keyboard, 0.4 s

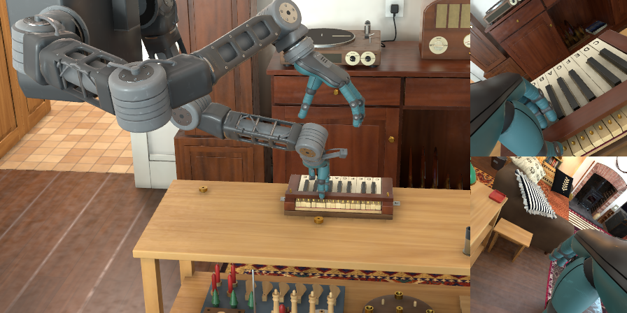R 173 554 1505, 0 100 0, 94 0 -35, 96, tips 15 -12 123, 21 106 124, 4 106 125, -13 107 122. L 207 955 1986, 4 100 0, -16 1 -99, 28, tips 15 -26 124, 24 -70 125, 6 -69 125, -10 -43 56. Base. Camera 1019, -2 39 92, 100 4 0

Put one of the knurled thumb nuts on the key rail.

L> a33 r38 w14 z8 thumb 0 5 0 index 0 -2 0 middle 0 -3 0 ring 0 3 6
